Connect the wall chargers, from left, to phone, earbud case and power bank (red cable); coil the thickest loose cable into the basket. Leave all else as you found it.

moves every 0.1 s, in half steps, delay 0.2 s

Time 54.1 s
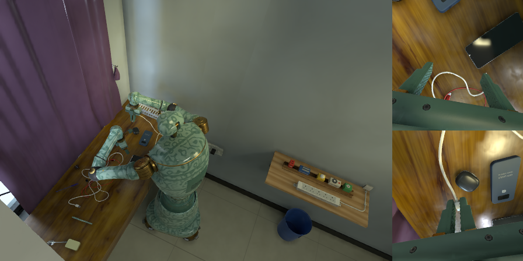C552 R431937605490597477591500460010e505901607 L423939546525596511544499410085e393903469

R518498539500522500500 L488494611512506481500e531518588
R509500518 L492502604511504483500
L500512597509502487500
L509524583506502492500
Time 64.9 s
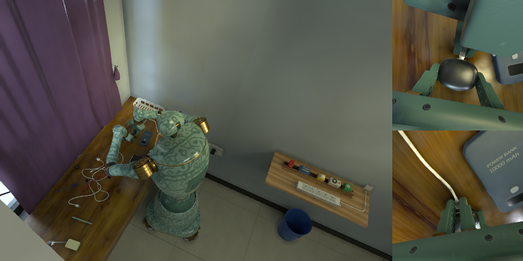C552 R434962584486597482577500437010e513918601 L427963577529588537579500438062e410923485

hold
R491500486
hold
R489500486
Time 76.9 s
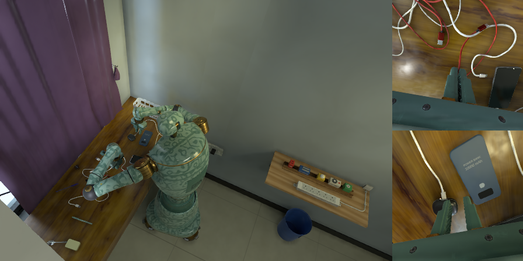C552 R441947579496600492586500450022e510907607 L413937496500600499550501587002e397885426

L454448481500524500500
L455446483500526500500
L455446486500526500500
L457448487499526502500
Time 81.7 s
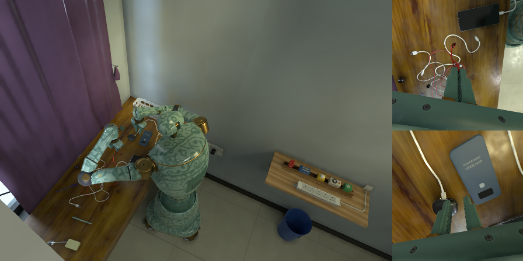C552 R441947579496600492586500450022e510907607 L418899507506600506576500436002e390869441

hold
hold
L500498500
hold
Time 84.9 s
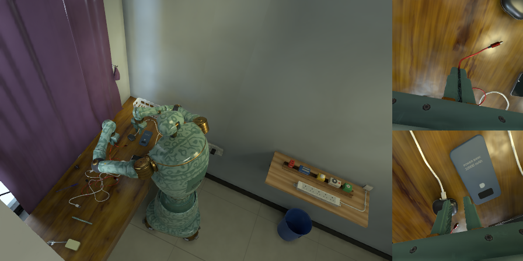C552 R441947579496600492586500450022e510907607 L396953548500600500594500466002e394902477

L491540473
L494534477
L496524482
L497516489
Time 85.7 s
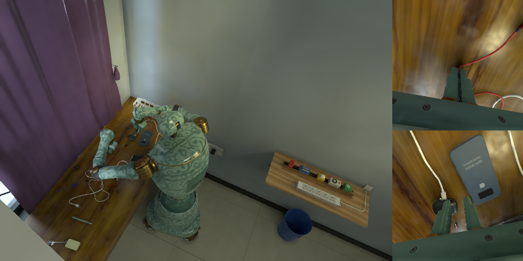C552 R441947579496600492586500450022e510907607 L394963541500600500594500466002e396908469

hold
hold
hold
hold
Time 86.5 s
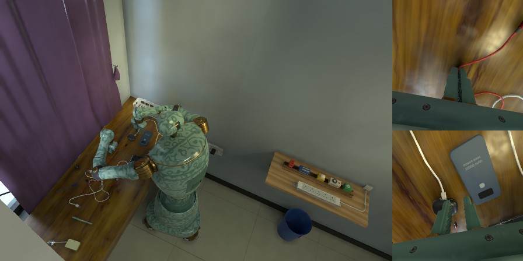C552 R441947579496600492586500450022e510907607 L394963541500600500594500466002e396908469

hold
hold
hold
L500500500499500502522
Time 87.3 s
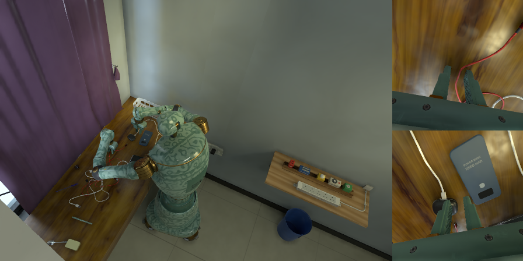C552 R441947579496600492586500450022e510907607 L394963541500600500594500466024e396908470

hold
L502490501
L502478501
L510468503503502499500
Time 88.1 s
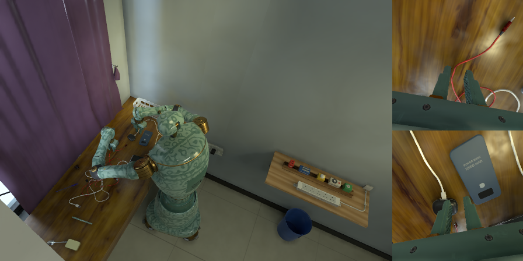C552 R441947579496600492586500450022e510907607 L400954545503600507593500463024e394905469

L566484534521508490500
L552488527517508493500
L534492517512504495500
L518496509
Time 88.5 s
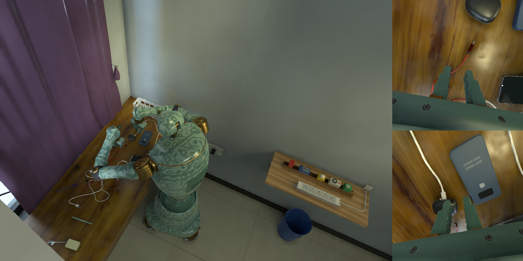C552 R441947579496600492586500450022e510907607 L413951551509597520591500458024e396909470

hold
hold
hold
L507506504500506500495
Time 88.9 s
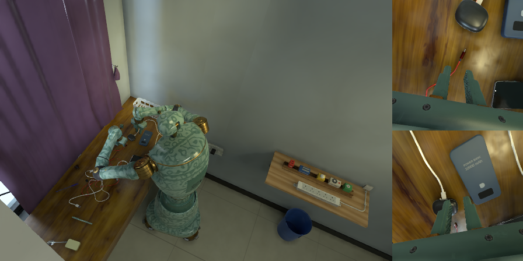C552 R441947579496600492586500450022e510907607 L414951552510597522591500458024e397910470

L516514513500510500500
L523520521500514500500
L525524522502516501500
L520524515502512501500
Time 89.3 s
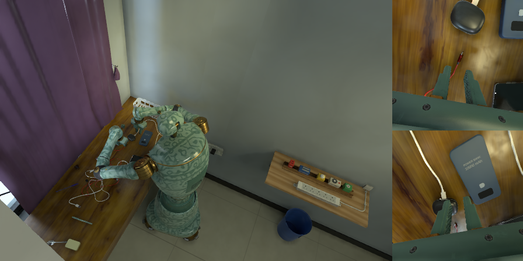C552 R441947579496600492586500450022e510907607 L418954556512597520587499451020e398912473

L510522507500506500495
L504518502500502500500
L500512500502500501496
hold
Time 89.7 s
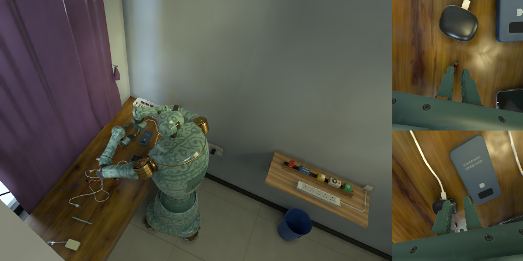C552 R441947579496600492586500450022e510907607 L419959557513597520585499447014e400915476

L501500498500500500497
hold
L502500501500500500497
hold
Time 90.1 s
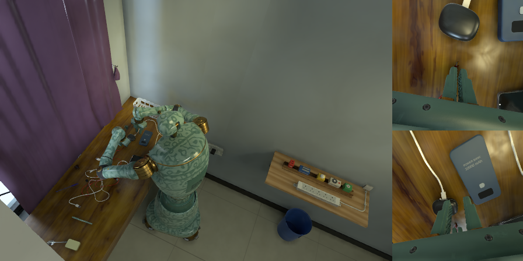C552 R441947579496600492586500450022e510907607 L419960557513597520585500447000e401915475

L498500499
L495502502
L494504504
L495504504
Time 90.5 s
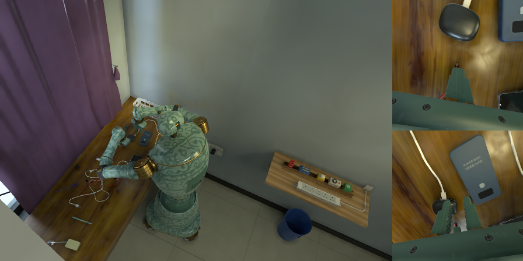C552 R441947579496600492586500450022e510907607 L419960557513597520585500447000e401915475

L496504503
L496502503
L495502502
L494504504
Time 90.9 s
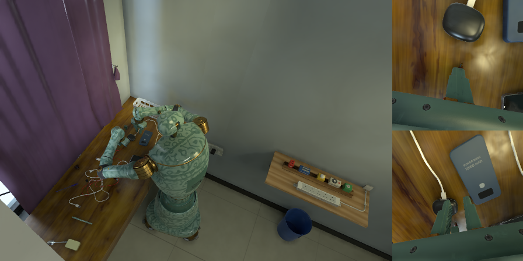C552 R441947579496600492586500450022e510907607 L418961558513597520585500447000e401915476

L496506503
hold
L501498498
L503500499
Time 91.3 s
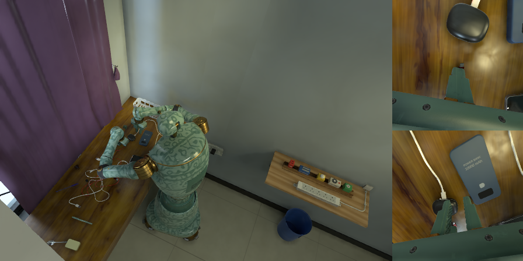C552 R441947579496600492586500450022e510907607 L417961559513597521585500447000e401915476

hold
L503500499
hold
hold
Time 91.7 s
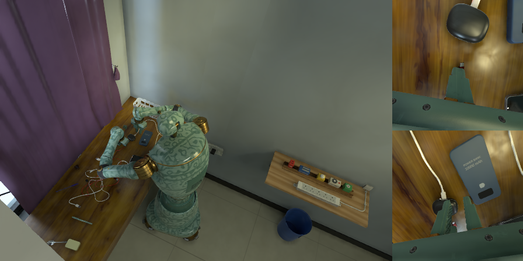C552 R441947579496600492586500450022e510907607 L417961559513597521585500447000e401915476

L501494498
L502484496
L501472494
L500468491500500500524
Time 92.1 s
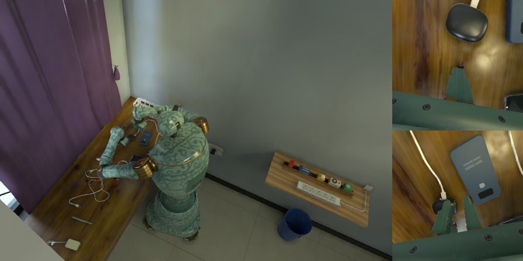C552 R441947579496600492586500450022e510907607 L417959558513597520585500447000e401915476

L500472491
L500480491
hold
L501496498
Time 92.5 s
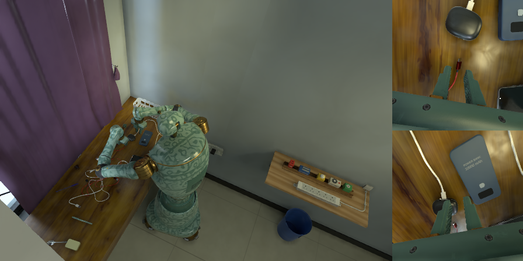C552 R441947579496600492586500450022e510907607 L417954557513597521585500447024e399912475

hold
hold
hold
hold
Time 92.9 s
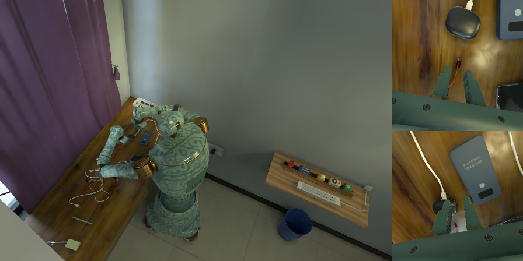C552 R441947579496600492586500450022e510907607 L417954556513597520585500447024e398911475

hold
L500500500500500500495
L502502501
L505504503500498500495
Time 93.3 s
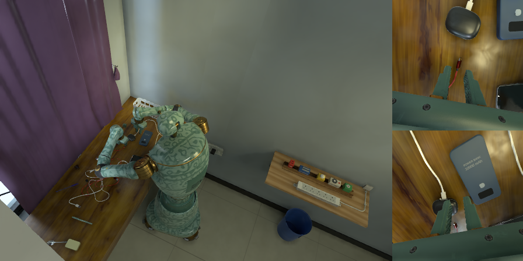C552 R441947579496600492586500450022e510907607 L417954556513597520585500447019e398911475

L509506505
L512510508500496500496
L512510508
L510512507500496500497
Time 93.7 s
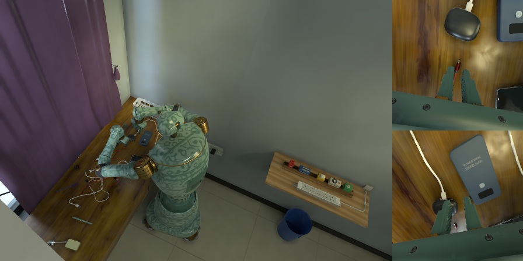C552 R441947579496600492586500450022e510907607 L418956558513597520586500448010e399912476

L508514506
L505516503500500500497
L502514501
L501510498
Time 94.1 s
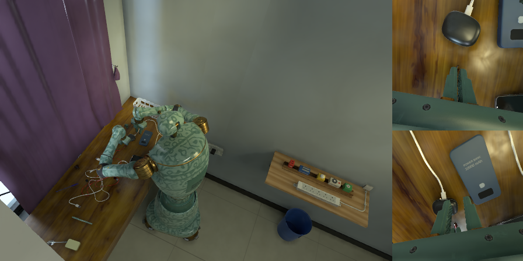C552 R441947579496600492586500450022e510907607 L420959559512597521586500450000e401914477

hold
L500500500
hold
hold
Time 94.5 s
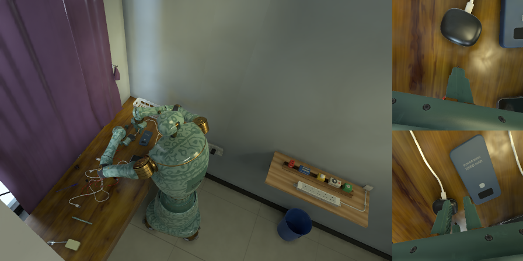C552 R441947579496600492586500450022e510907607 L420960559512597521586500450000e401915477

hold
L500500500
L497502501
L496504503
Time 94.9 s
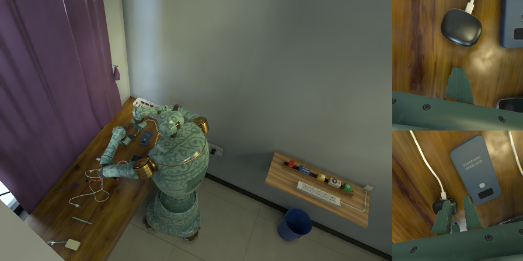C552 R441947579496600492586500450022e510907607 L420960559512597521586500450000e401915477

L496506503
L496508500
L496508500
L496508498
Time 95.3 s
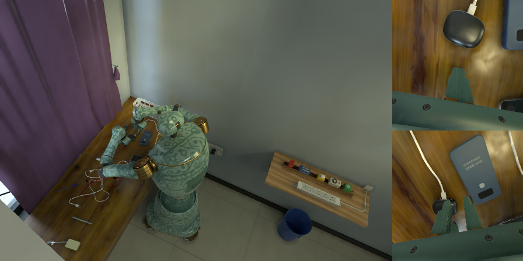C552 R441947579496600492586500450022e510907607 L419961560512597521586500450000e401915478

L501508498
L501504498
L500506500
hold
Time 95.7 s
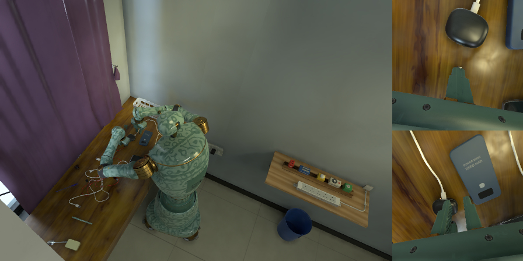C552 R441947579496600492586500450022e510907607 L418962560512597521586500450000e402916478

L500508500
hold
L500500500
hold
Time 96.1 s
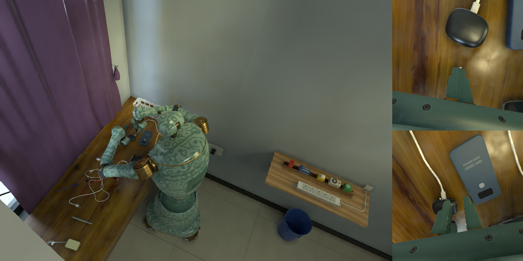C552 R441947579496600492586500450022e510907607 L418962560512597521586500450000e402916478

hold
hold
hold
hold
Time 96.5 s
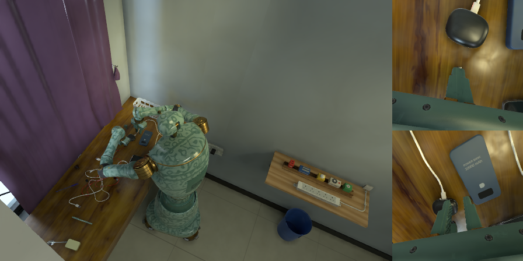C552 R441947579496600492586500450022e510907607 L418962560512597521586500450000e402915478

L502494496
L501486494
L498474490
L495470484500500500524
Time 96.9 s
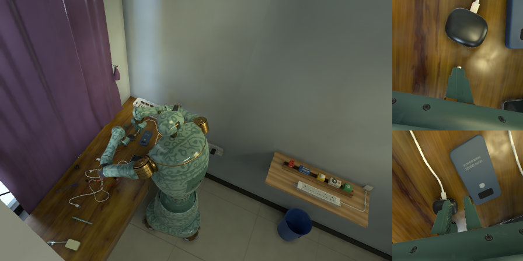C552 R441947579496600492586500450022e510907607 L418960559512597521586500450000e401915477

L496476482500500500500
L496484487
L497490492
hold
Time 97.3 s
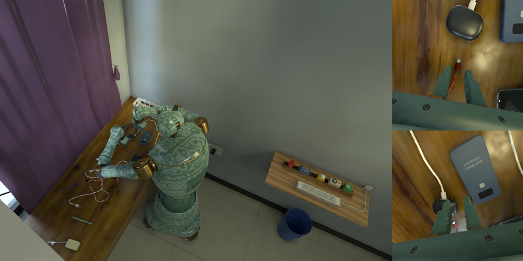C552 R441947579496600492586500450022e510907607 L417956556512597521586500450024e399912475

hold
hold
hold
hold
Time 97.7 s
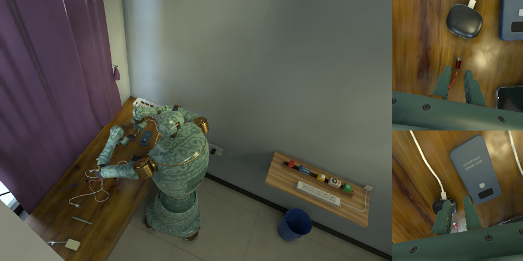C552 R441947579496600492586500450022e510907607 L417955556512597521586500450024e398912474

hold
hold
L502502501503498504495
L502506501504498506500
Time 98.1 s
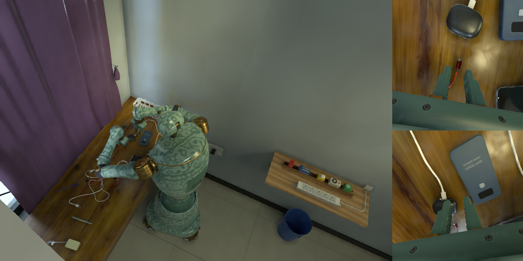C552 R441947579496600492586500450022e510907607 L417955556512597521586500450024e398912474

L504512500504496509500
L504516500506496510500
L504518500508494511500
L504516500507494513500
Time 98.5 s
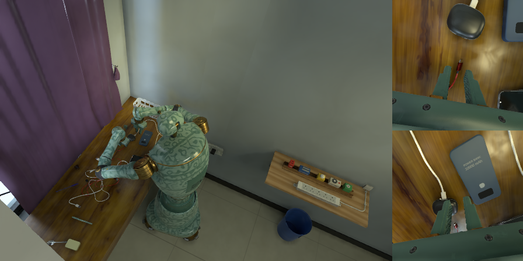C552 R441947579496600492586500450022e510907607 L417958556506597524588507452024e400914473

L504512500506496510500
L504506500504498506500
L503504499
L503502499502500501500
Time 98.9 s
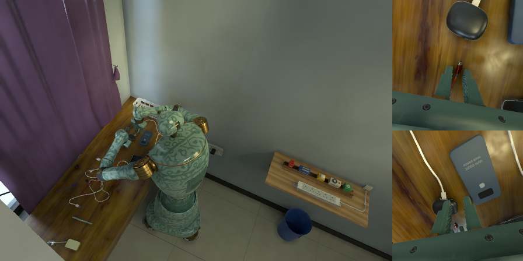C552 R441947579496600492586500450022e510907607 L418961557498596528588515456019e401916472

hold
hold
hold
L500500500
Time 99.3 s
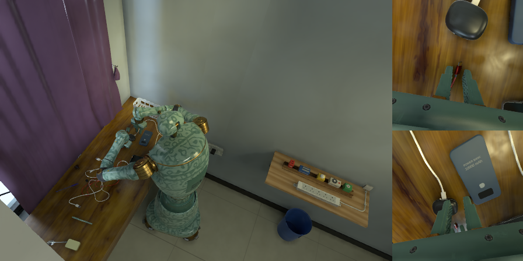C552 R441947579496600492586500450022e510907607 L418961557498596529588516456019e401917471

L500504500
L501506498
L501506498
L500506500
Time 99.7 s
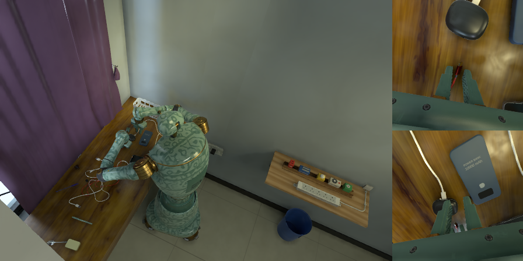C552 R441947579496600492586500450022e510907607 L418962556498596529588516456019e401917471

L500506500
L501506498
L500500500
hold
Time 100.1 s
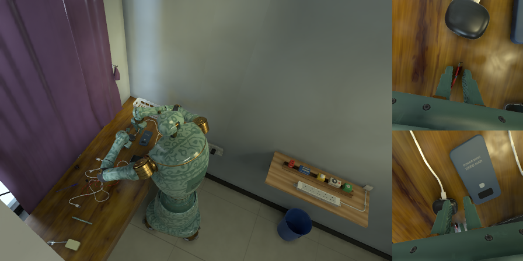C552 R441947579496600492586500450022e510907607 L418963557498596529588516456018e402917471

hold
hold
hold
hold
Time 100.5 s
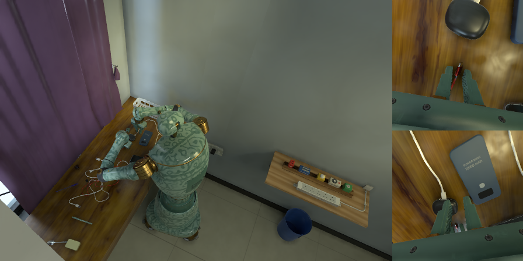C552 R441947579496600492586500450022e510907607 L418963557498596529588515456019e402917471

L501500498500500500497
hold
L501498498499500502497
hold
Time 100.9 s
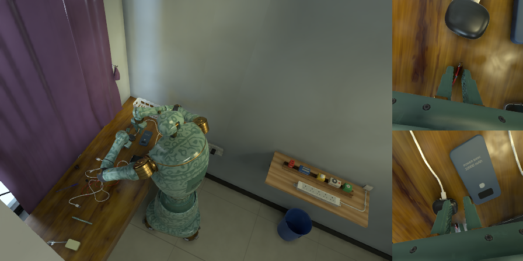C552 R441947579496600492586500450022e510907607 L418963556498596529588515456013e402917471

L502498501500500500497
hold
L500500500500500500497
hold
